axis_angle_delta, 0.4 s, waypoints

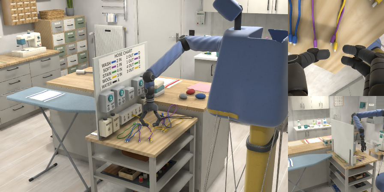R 665 -66 105, -8 12 -99, -84 -54 0, 27, tips 0 -25 158, 15 24 160, -15 23 160. Base. Camera -516 1993 1134, 49 -81 -32, -86 -51 -2

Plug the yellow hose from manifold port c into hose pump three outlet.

position: -0.5 1.3 -4.3; rotation: -0.34 0.94 -0.07 0.5; gripper: 2.6; thumb: 0.0 0.0 0.0; index: 0.0 0.0 0.0; middle: 0.0 0.0 0.0
base: 0.0 0.0 0.0
